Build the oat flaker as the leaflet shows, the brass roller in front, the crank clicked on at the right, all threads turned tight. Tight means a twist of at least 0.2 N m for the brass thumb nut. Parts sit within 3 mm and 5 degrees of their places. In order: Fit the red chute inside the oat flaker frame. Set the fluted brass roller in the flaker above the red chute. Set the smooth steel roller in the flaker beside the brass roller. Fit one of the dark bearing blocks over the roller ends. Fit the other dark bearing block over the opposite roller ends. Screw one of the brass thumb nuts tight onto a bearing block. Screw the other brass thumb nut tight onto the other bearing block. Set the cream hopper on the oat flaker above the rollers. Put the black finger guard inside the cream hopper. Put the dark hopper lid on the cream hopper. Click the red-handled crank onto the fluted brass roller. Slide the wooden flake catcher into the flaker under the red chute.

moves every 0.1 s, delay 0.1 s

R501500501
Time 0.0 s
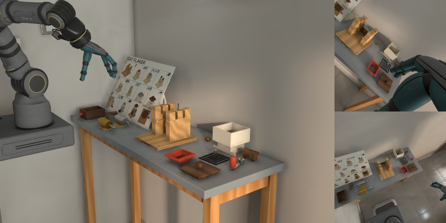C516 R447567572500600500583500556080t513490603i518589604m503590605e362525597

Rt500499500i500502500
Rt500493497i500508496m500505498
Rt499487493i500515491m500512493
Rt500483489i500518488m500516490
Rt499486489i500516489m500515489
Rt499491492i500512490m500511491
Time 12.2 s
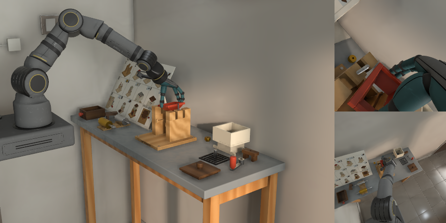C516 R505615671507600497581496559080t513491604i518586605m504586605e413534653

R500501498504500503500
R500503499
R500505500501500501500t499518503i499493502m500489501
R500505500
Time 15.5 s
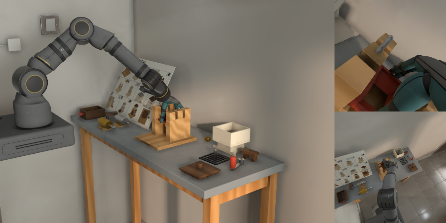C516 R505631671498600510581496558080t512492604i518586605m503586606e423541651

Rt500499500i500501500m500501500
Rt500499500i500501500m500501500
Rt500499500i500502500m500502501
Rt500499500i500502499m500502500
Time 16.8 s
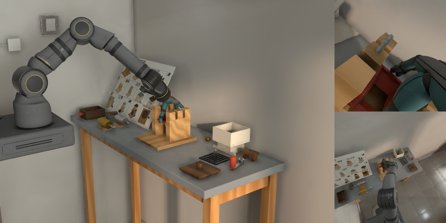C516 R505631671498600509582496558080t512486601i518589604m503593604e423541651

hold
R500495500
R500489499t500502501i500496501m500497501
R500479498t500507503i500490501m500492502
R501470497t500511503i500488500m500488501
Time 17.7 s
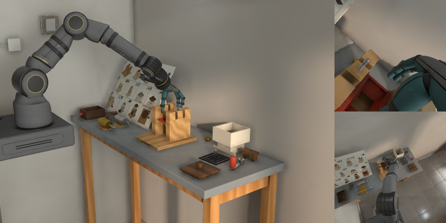C516 R505614670498600509581496558065t513498604i517575605m503577605e415533650

R468452513499500500500t500505500m500496500
R458460517t500505500
R452473520499500500500t500507500i500495500
R450486521499500500500t500502500i500499500
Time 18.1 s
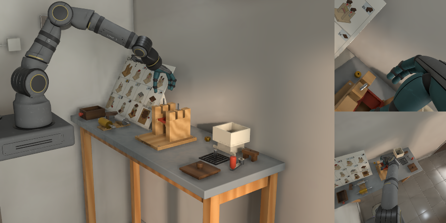C516 R492598675499600509582496558054t513505604i517572605m503572605e399523645

R449495522498500500500t500501500i500501500
R449499522
R449500522498500501500
R449501521
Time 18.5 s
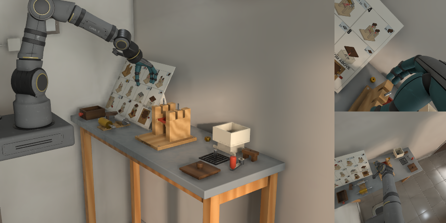C516 R473595683499600507582497557052t513507604i517572605m503572605e387517633

R449500521
R450499521499500500500
R450498521
R450499521498500500500
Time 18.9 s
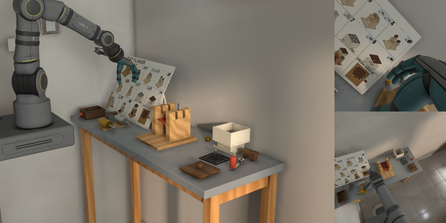C516 R454596691499600506582498558052t513507604i517572605m503572605e383517621

R449500521498500500500
R450500521
R450500522499500500500
R450500522
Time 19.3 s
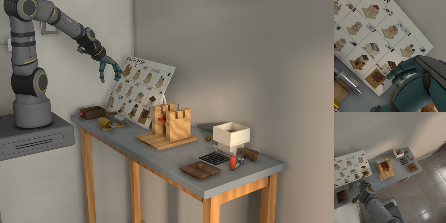C516 R436595698500600504582498558052t513507604i517572605m503572605e378517618

R449500521499500500500
R450500521499500501500
R450503522499500501500
R450508522498500501500
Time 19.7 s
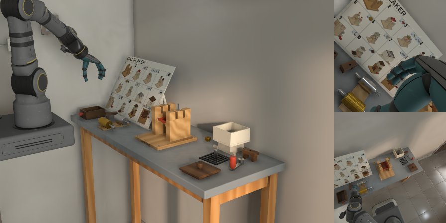C516 R417595706500600502582499558052t513507604i517572605m503572605e377517620

R451521521
R454531519499500500500
R464529515
R476518510
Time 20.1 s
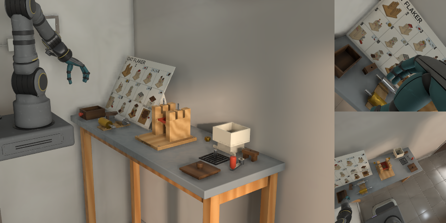C516 R399604714500600500582500557052t513507604i517572605m503572605e377517630

R488508505
hold
hold
hold
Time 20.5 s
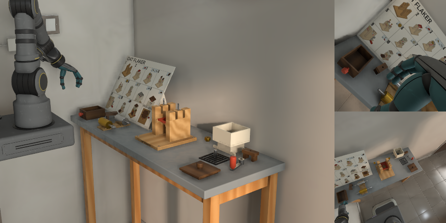C516 R394607716500600500582500558052t513507604i517572605m503572605e378517633

hold
hold
R502499499
hold
R502499499
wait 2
B503497500
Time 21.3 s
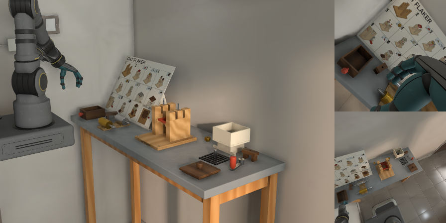C516 R394607716500600500582500558052t513507604i517572605m503572605e378517632

B510489500
B521478500
B530468500
B536462500
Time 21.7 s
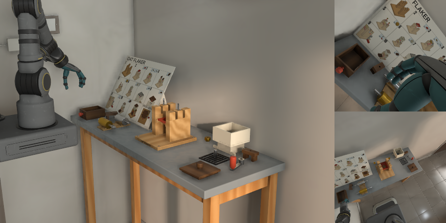C516 R403607714500600500582499558052t513507604i517572605m503572605e389517629

B539460500
B537462501
B531467501
B523476500
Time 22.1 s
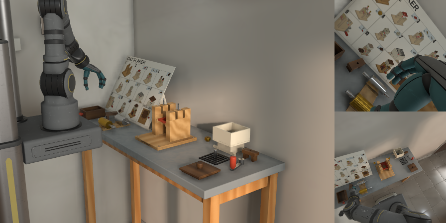C516 R426607709500600500582500558052t513507604i517572605m503572605e411517625

B513487500
hold
hold
hold
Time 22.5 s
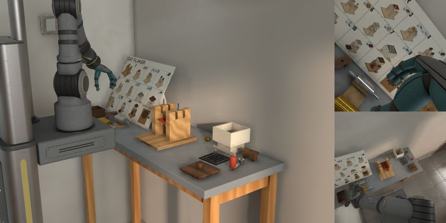C516 R432607707500600500582500558052t513507604i517572605m503572605e416517624

hold
hold
R501502500
R501508500e500508500
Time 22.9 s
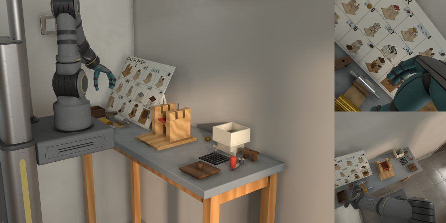C516 R432607707500600500582500558052t513507604i517572605m503572605e416517624

R501516500e500517499
R501524499e500524500
R501529499e501525503
R501529499e500524503
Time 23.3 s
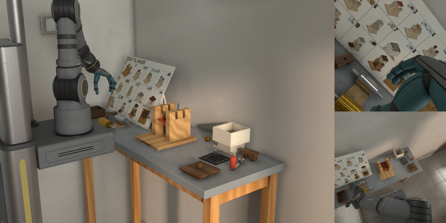C516 R432613707500600500582500558052t513507604i517572605m503572605e416524625

R501526500e500524501
R501523500e500524500
R501523500e500524500
R501524500e500524500
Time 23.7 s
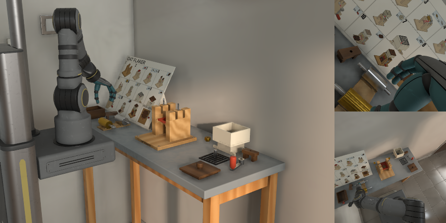C516 R432623707500600500582500558052t513507604i517572605m503572605e416533625

R501524499e500524500
R501521499e500524498
R501513499e499521495
R501506500
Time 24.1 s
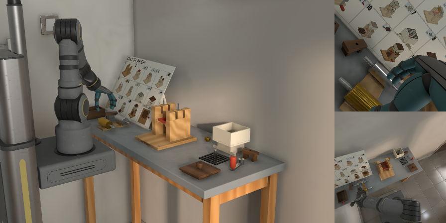C516 R432632707500600500582500558052t513507604i517572605m503572605e416542624

hold
hold
hold
hold
R500507499
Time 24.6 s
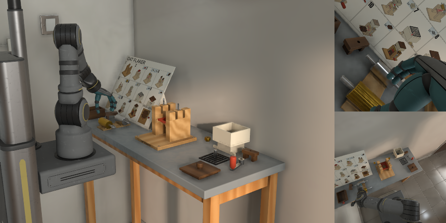C516 R432632707500600500582500558052t513507604i517572605m503572605e415543624

R500516499
R500528499499499500500
R501535500
R501531500
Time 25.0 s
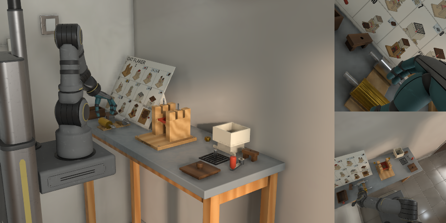C516 R432639707500600500581500558052t513507604i517572605m503572605e416543630

R501521499
R500510499
hold
hold
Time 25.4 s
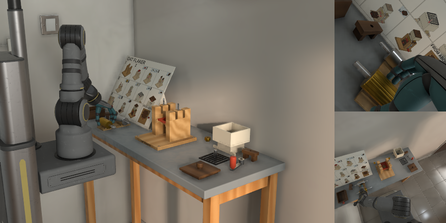C516 R432647707500600499581500558052t513507604i517572605m503572605e417544634

Rt500503500i500497500m500497500
Rt500508500i500491500m500492500
Rt500512500i500488500m500488500
Rt500511500i500488500m500488500
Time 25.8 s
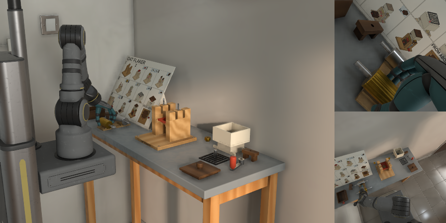C516 R432647707500600500581500558038t513514605i517564605m503565605e417544634

Rt500501500i500499500m500498500
Rt501506499i500496499m500500499
Rt501517496i500490497m500497498
Rt502525492i500484495m500493497
hold
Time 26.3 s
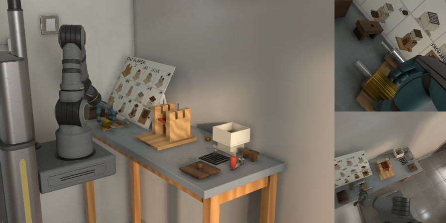C516 R432647707500600500581500558031t513518604i518561605m503562604e417544634

Rt502525492i499482495m500490498
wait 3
R501496499
R502492499
R506482497
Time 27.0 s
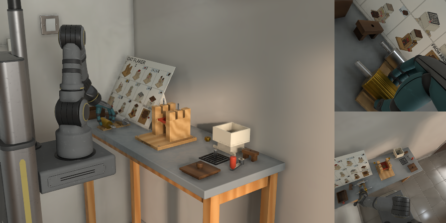C516 R432646707500600499581500558030t512518604i517560605m503561605e417544633

R511472494
R520462489
R528456484
R536454480501500501500
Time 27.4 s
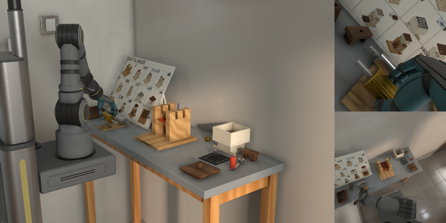C516 R436636705500600500581500558029t513518604i517560605m503561605e415542621

R539453478
R541453477
R541454476
R541459476
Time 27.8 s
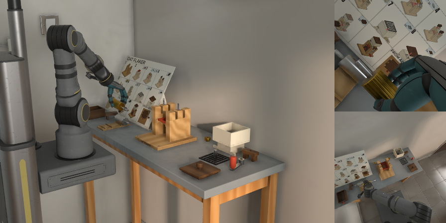C516 R450619697499600501581500558029t513518604i517560605m503561605e413543606

R541466477
R541477477e504503485
R541486477500499500500
R541494476
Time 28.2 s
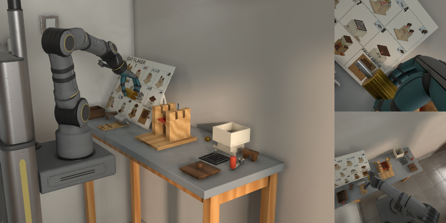C516 R465608688499600501581500558029t513518604i517560605m503561605e414545600

R541498476
R541499477
R541499477
R541499477
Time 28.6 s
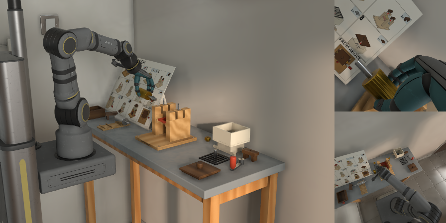C516 R480607679498600501581501559029t513518604i517560605m503561605e416545600

R540500477500500500500
R538506478
R535513480
R527513485
